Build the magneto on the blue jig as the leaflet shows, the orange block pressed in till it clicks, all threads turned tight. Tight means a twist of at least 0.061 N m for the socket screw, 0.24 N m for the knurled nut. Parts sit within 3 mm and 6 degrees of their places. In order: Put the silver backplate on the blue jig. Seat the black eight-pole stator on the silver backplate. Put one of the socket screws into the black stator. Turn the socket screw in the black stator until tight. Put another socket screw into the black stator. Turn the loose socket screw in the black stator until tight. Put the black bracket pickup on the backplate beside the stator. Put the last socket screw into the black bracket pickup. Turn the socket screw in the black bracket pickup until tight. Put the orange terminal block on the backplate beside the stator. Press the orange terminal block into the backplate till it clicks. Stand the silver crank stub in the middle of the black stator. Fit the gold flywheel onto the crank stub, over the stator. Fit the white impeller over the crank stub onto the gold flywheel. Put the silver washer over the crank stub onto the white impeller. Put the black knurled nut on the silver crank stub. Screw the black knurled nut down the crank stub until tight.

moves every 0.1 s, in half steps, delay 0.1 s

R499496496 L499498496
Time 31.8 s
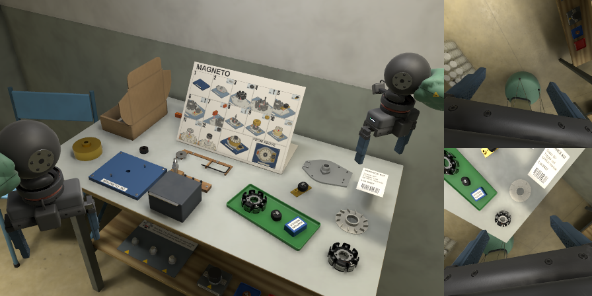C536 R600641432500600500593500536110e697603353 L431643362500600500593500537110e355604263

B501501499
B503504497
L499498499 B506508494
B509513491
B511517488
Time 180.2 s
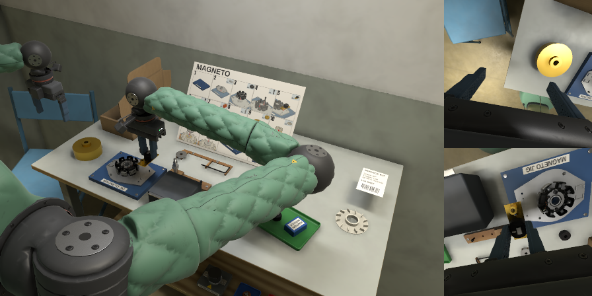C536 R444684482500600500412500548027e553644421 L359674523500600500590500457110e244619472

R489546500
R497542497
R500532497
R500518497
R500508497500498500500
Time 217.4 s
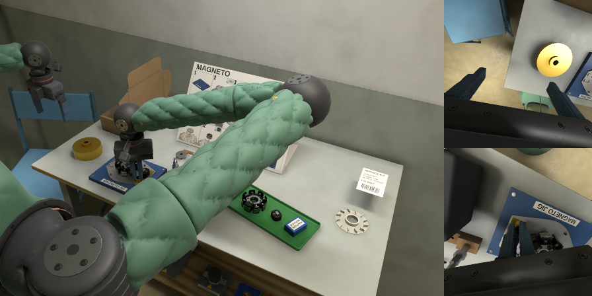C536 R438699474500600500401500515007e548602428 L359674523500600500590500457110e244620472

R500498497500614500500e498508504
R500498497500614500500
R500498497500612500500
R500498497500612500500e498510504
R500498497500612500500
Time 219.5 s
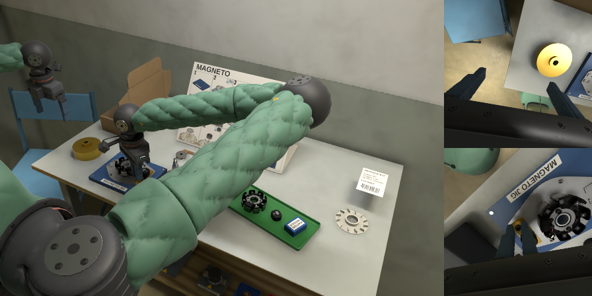C536 R438699475500600500424500565013e548603428 L359673523500600500590500457110e244619471

R500498497500390500500
R500496497500390500500e493502507
R500498497500390500500
R500496497501390501500e497502503
R502498496501392501500
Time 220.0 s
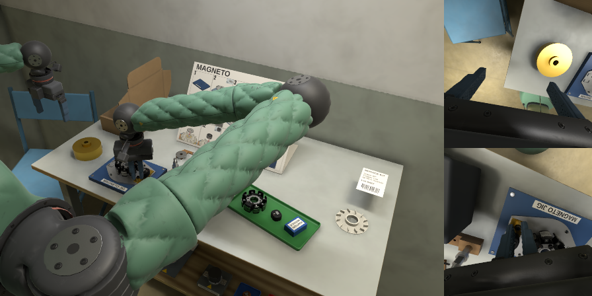C536 R438699474500600500409500460013e548602428 L359674523500600500590500457110e244619471

R503498497500390500500
R501498499500392500500e493502507
R499496499500390500500
R500496497500390500500
R500498497500390500500e498508504
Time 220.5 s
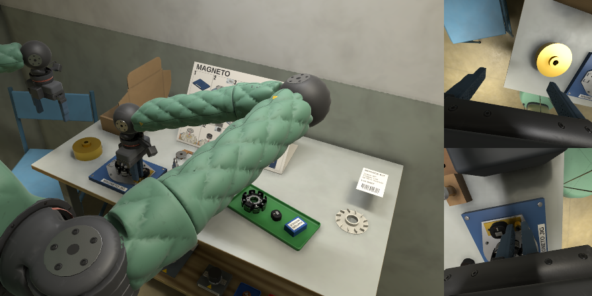C536 R438699474500600500487500401013e548602428 L359674523500600500590500457110e244619471

R501498499500392500500
R501498499500390500500e494502505
R500498497500390500500
R500496497500392500500e500502503
R501496499500388500500
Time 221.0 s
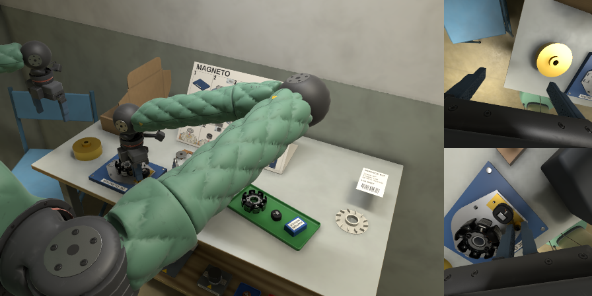C536 R438699474501600500570500429013e547601428 L359674523500600500590500457110e244619471

R501498499500390500500e494502505
R500498497500408500500
R500496497500448500500
hold
hold
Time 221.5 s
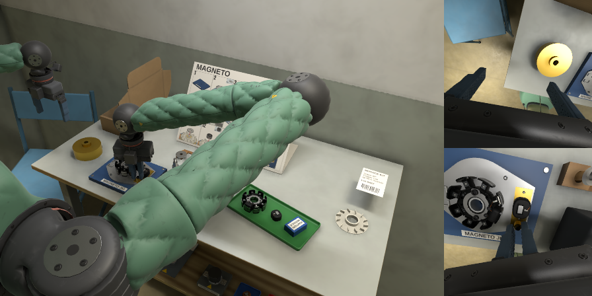C536 R438699475500600500600500495013e547601428 L359673523500600500590500457110e244619471

R500498497500500500487
hold
hold
hold
R501496499501504501500
R501496499501538501500
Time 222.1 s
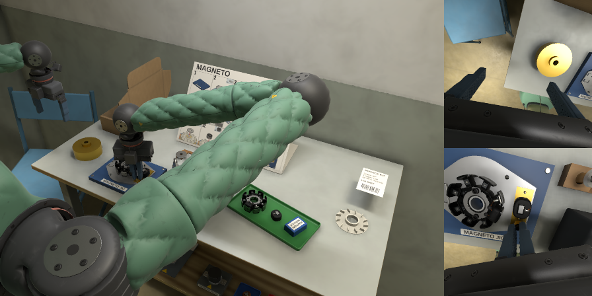C536 R438699474500600500600500495007e548601428 L359674523500600500590500457110e244619471

R501496499500580500500e498508504
R500496497500604500500
R500496497500608500500e493504507
R500496497500608500500
R500496497500608500500
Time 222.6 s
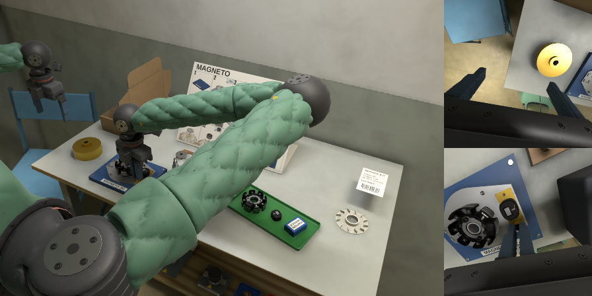C536 R438699475500600500559500419007e548601428 L359674523500600500590500457110e244619471

R501496499500610500500e494504505
R501496499500612500500
R500496497500610500500
R502496496500608500500e494508505
R502496496500608500500
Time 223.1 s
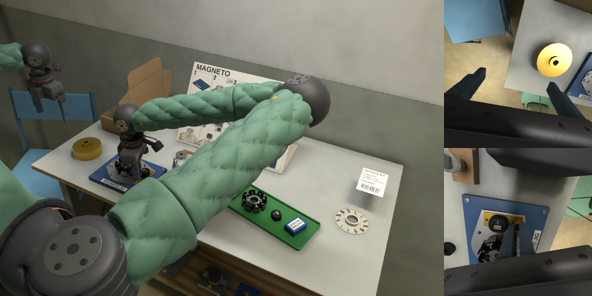C536 R438699475500600500472500404007e548602428 L359674523500600500590500457110e244619471

R502496496500610500500
R502496496500610500500e494506505
R500496497499608499500
R500496497499610499500
R500496497500610500500e494508505
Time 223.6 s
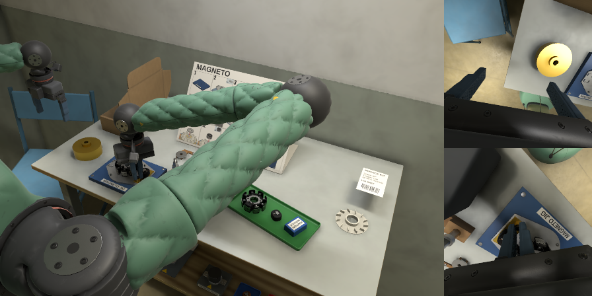C536 R438699474500600499401500484007e548603428 L360673523500600500590500457110e244619471

R501496499500610500500
R501496499501610499500
R501496499501610499500e494502505
R500496497500612500500
R500496497500612500500
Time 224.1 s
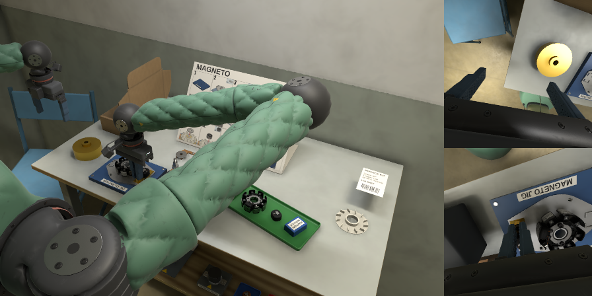C536 R438699475500600500434500576007e548602428 L360674523500600500590500457110e244620471

R500496497500610500500e500506503
R500496497500608500500
R500496497500576500500
R500496497500534500500
hold
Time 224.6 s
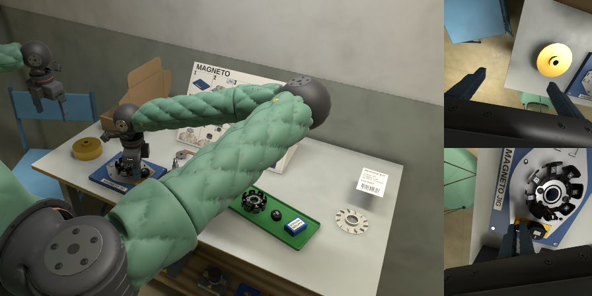C536 R438699474500600500504500600007e548603428 L359674523500600500590500457110e244619471

hold
R501496499501500501510
R501496499501500501506
hold
hold
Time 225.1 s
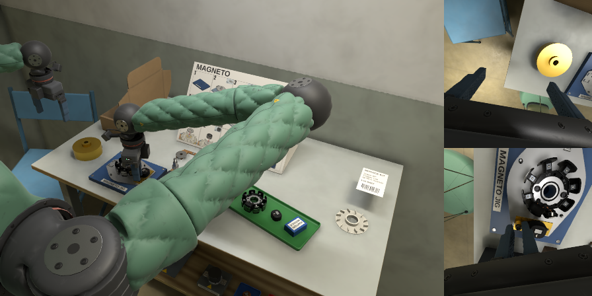C536 R438699474499600500504500600016e549603427 L360673523500600500590500457110e244619471

hold
R500488497
R500472497
R501462499501500499500
R500464497
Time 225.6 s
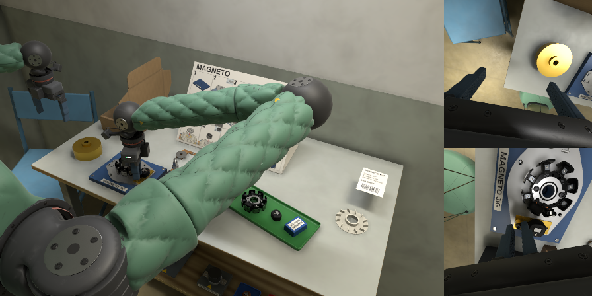C536 R438695475500600500504500600013e549601427 L359674523500600500590500457110e244619471

R500478497
hold
R501496499
hold
R500496497500500500540
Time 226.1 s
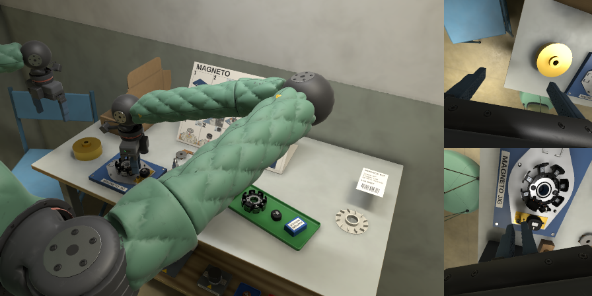C536 R438691475500600500504500600013e549599426 L360674523500600500590500457110e244619472

R501496507499494499540
R502496523500484494540
R501492551502466490526e462488532
R499488582502448485500
R501486605505436482500
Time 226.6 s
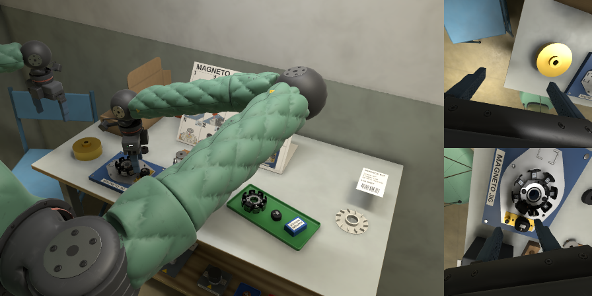C536 R438690489509600502474500597062e542596432 L359674523500600500590500457110e244619471

R501486613508432479500
R502484620514428479500e439486543
R501482619515426481500e446488536
R503482616515432484500e455498531
R506486616516442488500e464506525
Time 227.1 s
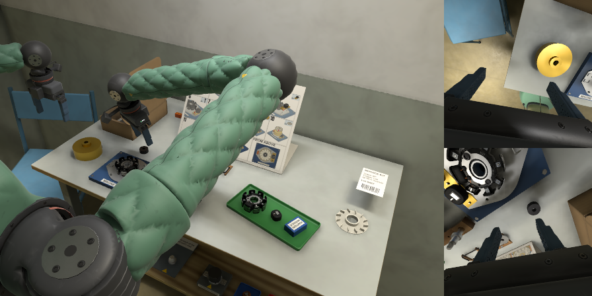C536 R438687517518596519425501566062e528592441 L359673523500600500590500457110e244619472

R518492614514456492500
R528496605510472496500
R538500598506484497500
R543502591
R546504588e472534523
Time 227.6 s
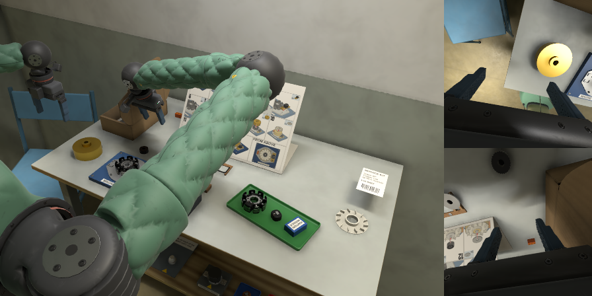C536 R445687546516594530411501546062e524597445 L360674523500600500590500457110e244619472

R545506584e468534524
R542510578
R538514571
R534514564
R532518555
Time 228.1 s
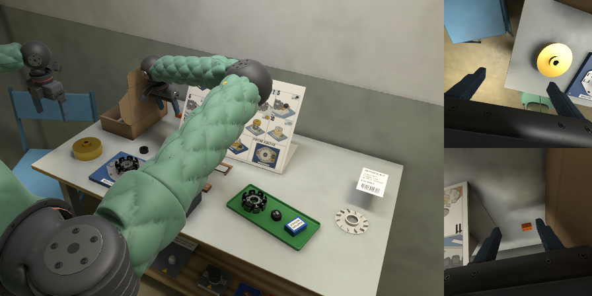C536 R455691567516594530411501546062e517604450 L359674523500600500590500457110e244620471

R530518551
R526518546
R521514535
R513508523
R507504510
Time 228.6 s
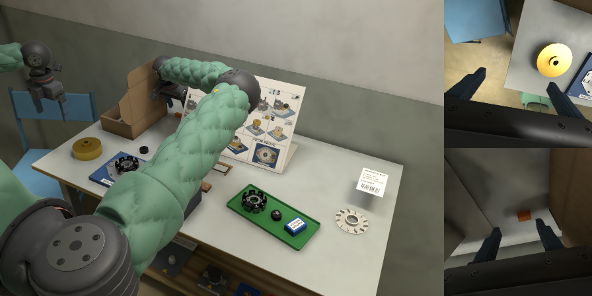C536 R461696579516594530411500546062e512611453 L359674523500600500590500457110e244620471

R504500502
hold
hold
R501506501500498500500
R501520507
